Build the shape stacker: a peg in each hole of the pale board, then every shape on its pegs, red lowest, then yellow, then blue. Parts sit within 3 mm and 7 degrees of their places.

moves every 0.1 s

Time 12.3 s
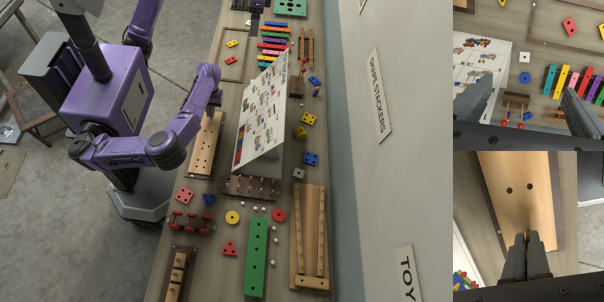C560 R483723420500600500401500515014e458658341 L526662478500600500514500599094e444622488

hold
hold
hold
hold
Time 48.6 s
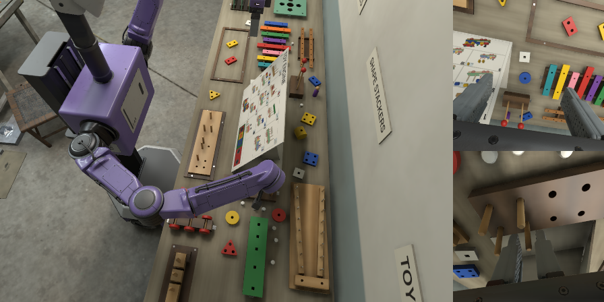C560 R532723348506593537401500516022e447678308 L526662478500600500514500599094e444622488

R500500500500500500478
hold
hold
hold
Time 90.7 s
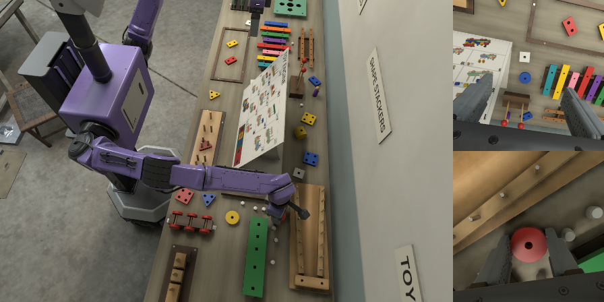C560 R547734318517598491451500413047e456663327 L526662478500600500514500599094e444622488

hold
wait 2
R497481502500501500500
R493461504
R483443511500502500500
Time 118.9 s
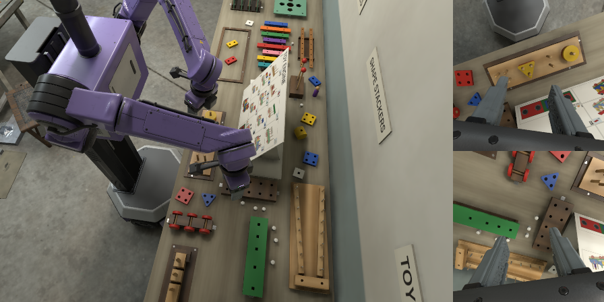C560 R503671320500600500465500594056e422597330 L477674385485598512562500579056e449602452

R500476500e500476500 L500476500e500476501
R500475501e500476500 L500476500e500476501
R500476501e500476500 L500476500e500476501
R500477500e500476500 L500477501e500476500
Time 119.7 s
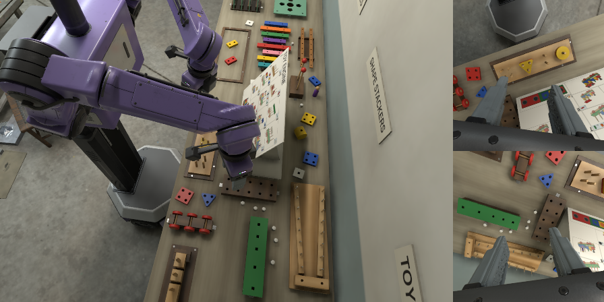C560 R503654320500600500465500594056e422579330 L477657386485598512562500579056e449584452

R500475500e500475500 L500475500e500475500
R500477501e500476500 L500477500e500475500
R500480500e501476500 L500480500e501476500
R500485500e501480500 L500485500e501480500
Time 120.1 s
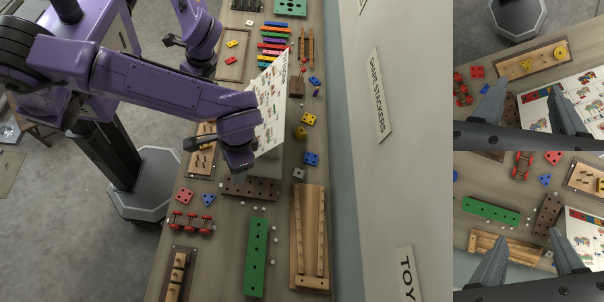C560 R503644320500600500465500594056e422569330 L477647385485598512561500579056e449575452

R500490500e501487500 L500490500e501487500
hold
hold
hold
L503510510499502499512
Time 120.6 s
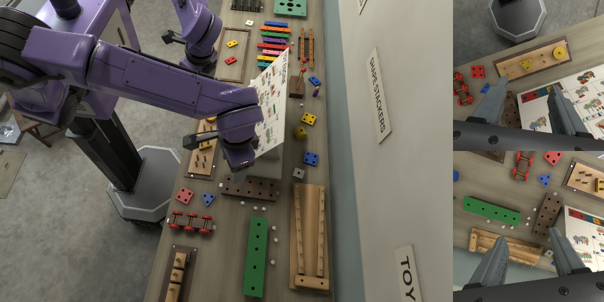C560 R503643320500600500465500594056e423566330 L477646385485598512562500579056e449572452

L507521521498504498500
L512535536497504498500
L515543544497503497500
R500500501 L516548550498503497500
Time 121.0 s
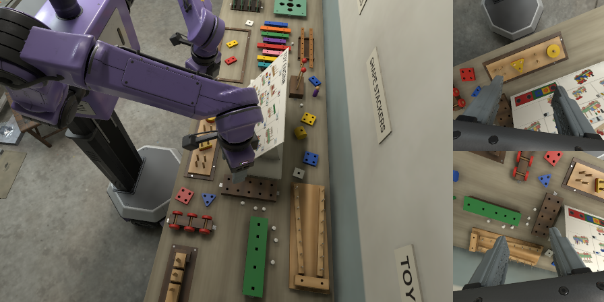C560 R503643320500600500465500594056e423566330 L481657396488599510565500576068e452571460

L515549551498503497500
L515548552e515507531
L514548552498502498500
L514546555498502498500
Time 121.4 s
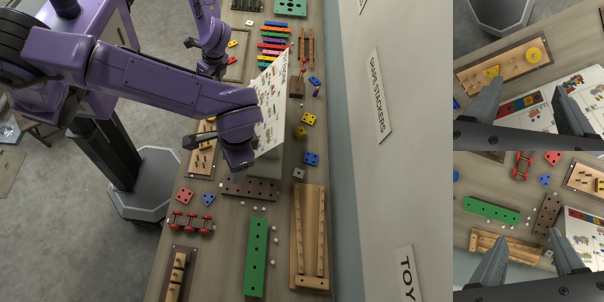C560 R503643319500600500465500594056e423566330 L486676415491599507567500574068e457573471

L514544557498503498500
L513540560499503498500
L512536562499503498500e508511535
L510529565499504498500e504510541
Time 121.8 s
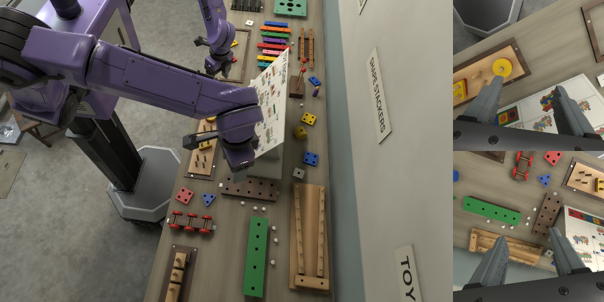C560 R503643320500600500465500594056e423566330 L491691437494600505570501571068e461577483

L510523568499505498500e498510546
L511517570499506498500e492509548
L512513571499506498500e487510550
L512510571499505498500e484512551
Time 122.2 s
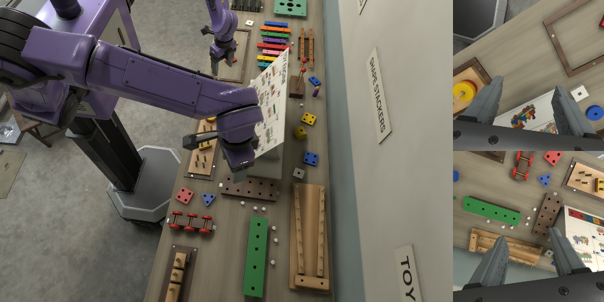C560 R503643320500600500465500594056e423566330 L495699463496600503575501566068e459581501

L513510571499505499500e482515550
L514513571499504499500e482519546
L516517570499504498500e483523542
L515524568499504498500e486528537
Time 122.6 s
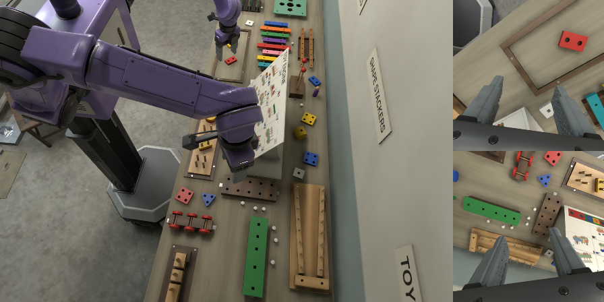C560 R503643320500600500465500594056e423566330 L499703486497600501578502562068e453588520

L514531563500504498500e492534532
L511540551500503499500e501536522
L509545537500503499500e509535512
L506542521e513528503
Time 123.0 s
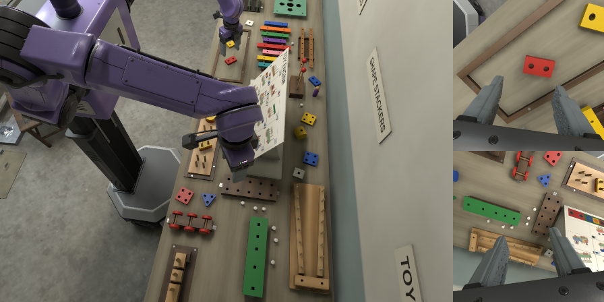C560 R503643320500600500465500594056e423566330 L503716507499600499581501558068e452601529

L504533510e512520499
L503519503
hold
hold
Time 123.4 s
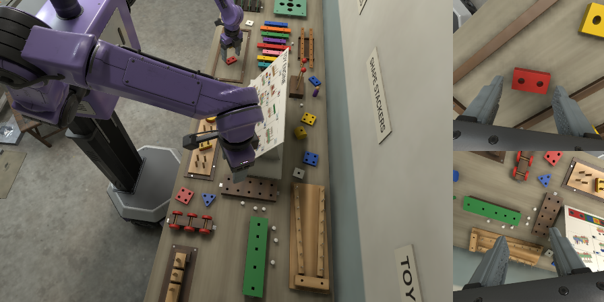C560 R503643320500600500465500594056e423566330 L505728511499600499582501557068e455607529

hold
hold
hold
hold
L500504501
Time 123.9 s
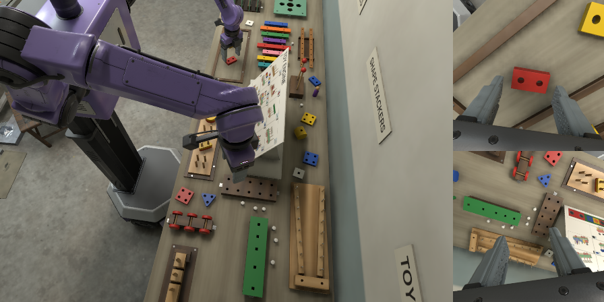C560 R503643320500600500465500594056e423566330 L505728511500600500582501557068e455607529

L500509502
L500515502500499500500
L500517501
L500516500
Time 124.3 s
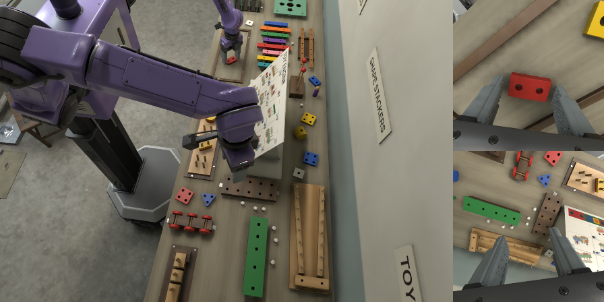C560 R503643320500600500465500594056e423566330 L505733512500600500581501558068e457610528

L500511500
L500506500
hold
hold
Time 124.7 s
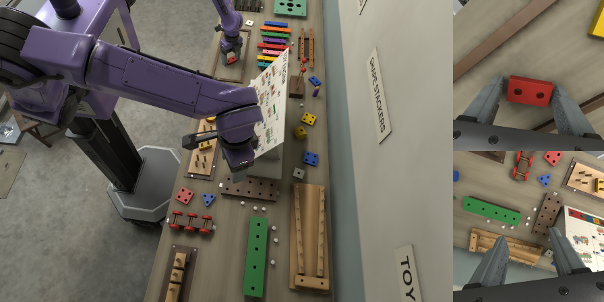C560 R503643320500600500465500594056e423566330 L505735512500600500581500558068e459612527

hold
hold
L500500500500500500476
hold
hold
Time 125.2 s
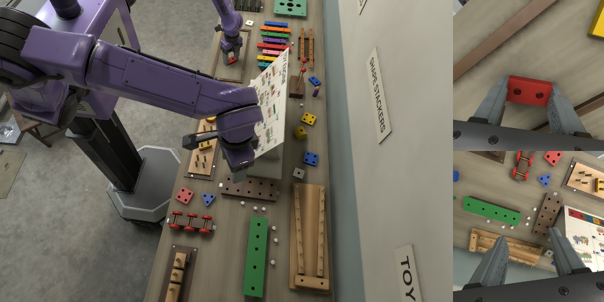C560 R503643320500600500465500594056e423566330 L505735512500600500581500558053e459612527

hold
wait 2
L498486493500504500500
L495472482500508500500e491479501
L491463464500511500500e493471495
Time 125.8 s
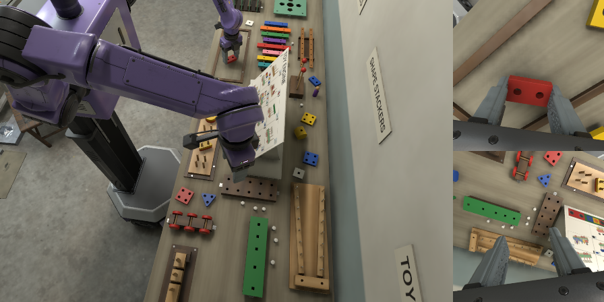C560 R503643320500600500465500594056e423566330 L504731509500600500584500554053e457608527

L487464448500512500500e500470486
L485469437500512500500e508471476
L483475432500512501500e512474471
L482480430500512501500e516479465
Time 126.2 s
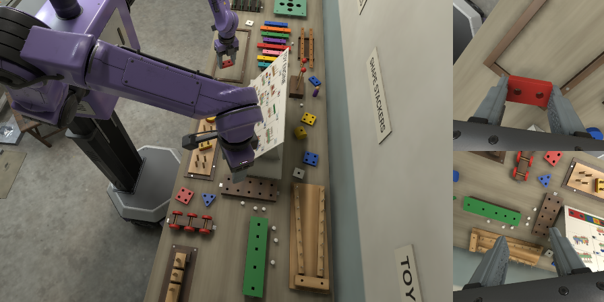C560 R503643320500600500465500594056e423566330 L499719488500600500591500541053e459597520

L482483430499511501500e517482462
L481487429499511500500e518485458
L481489429499511500500e518489455
L481491428499512500500e517493452
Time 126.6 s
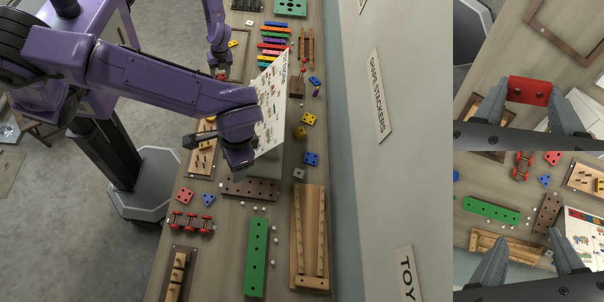C560 R503643320500600500465500594056e423566330 L492713459500600500597500525053e466591504

L481493427499512501500e516496450
L482495427499512501500e514501449
L483497427499512500500e512504449
L485498427499513500500e510509449
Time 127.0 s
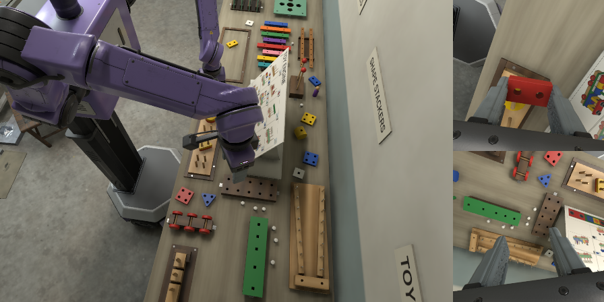C560 R503643320500600500465500594056e423566330 L485711432500600500599500510053e471590485

L486500427499514500500e509513450
L488504431499515501500
L490508439499514500500
L494513456499512500500
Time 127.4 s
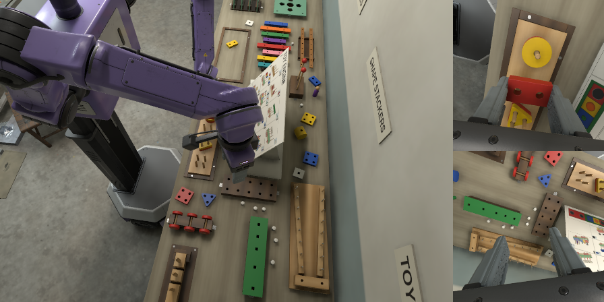C560 R503643320500600500465500594056e423566330 L481713408499600501600501492053e474595466

L497516474499508500500
L500513489499505500500
hold
hold
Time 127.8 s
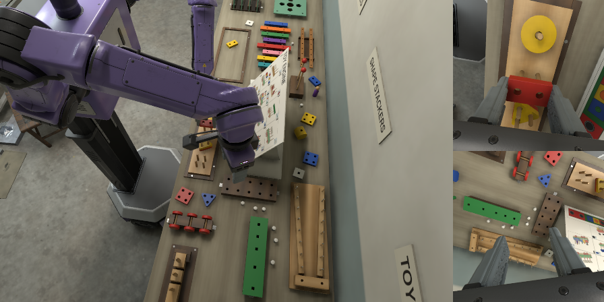C560 R503643320500600500465500594056e423566330 L480717404499600500599501486053e475600460

hold
hold
L500500499
L501502499
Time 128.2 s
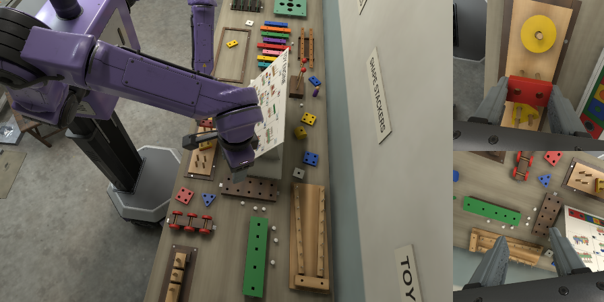C560 R503643320500600500465500594056e423566330 L481717404500600500599500486053e475600460

L501504500
L501505500
L500506500
L500506500
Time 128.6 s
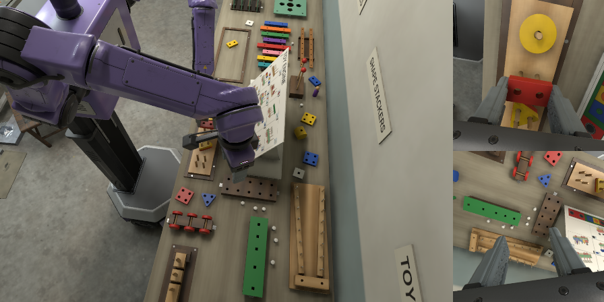C560 R503643320500600500465500594056e423566330 L481719403499600500599501486053e475601460

L500507500
L500507500
L500507501
L500506501e503506501
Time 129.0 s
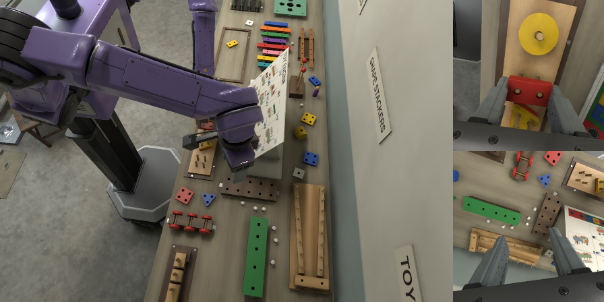C560 R503643320500600500465500594056e423566330 L481721404500600500599500486053e475603459

L500506500
L500506500
L500507500
L500506500
